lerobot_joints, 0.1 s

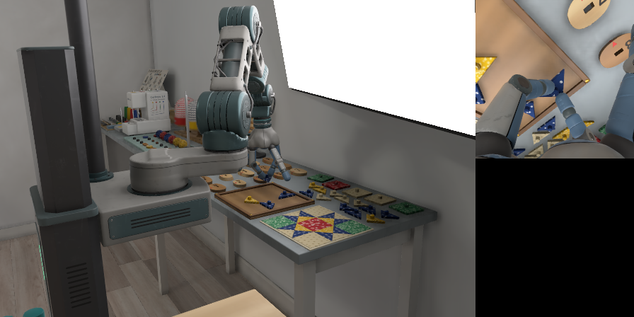R joints 17 -62 28 114 3 34 42, 495 202 67, 7 0 -100, 100 1 7, 10, tips 0 -14 158, 121 0 140, 0 15 158, -122 0 140. Torso joints 568. Base. Camera -245 -963 465, 46 85 -24, 87 -48 -3
{"j1.pos": 16.8, "j2.pos": -61.5, "j3.pos": 28.3, "j4.pos": 114.4, "j5.pos": 3.4, "j6.pos": 34.2, "j7.pos": 42.5, "grip.pos": 6, "thumb_x.pos": 0.0, "thumb_y.pos": -13.7, "thumb_z.pos": 157.6, "index_x.pos": 120.7, "index_y.pos": 0.0, "index_z.pos": 140.4, "middle_x.pos": 0.0, "middle_y.pos": 14.8, "middle_z.pos": 157.5, "ring_x.pos": -121.9, "ring_y.pos": 0.0, "ring_z.pos": 140.1, "t1.pos": 568.0, "forward.pos": 0.0, "left.pos": 0.0, "turn_left.pos": 0.0}

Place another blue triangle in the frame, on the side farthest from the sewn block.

{"j1.pos": 16.5, "j2.pos": -67.0, "j3.pos": 23.6, "j4.pos": 122.9, "j5.pos": 3.4, "j6.pos": 31.0, "j7.pos": 48.3, "grip.pos": 3, "thumb_x.pos": 0.0, "thumb_y.pos": -12.5, "thumb_z.pos": 157.1, "index_x.pos": 120.7, "index_y.pos": 0.0, "index_z.pos": 140.4, "middle_x.pos": 0.0, "middle_y.pos": 12.3, "middle_z.pos": 157.3, "ring_x.pos": -121.8, "ring_y.pos": 0.0, "ring_z.pos": 140.2, "t1.pos": 568.0, "forward.pos": 0.1, "left.pos": 0.0, "turn_left.pos": 0.0}
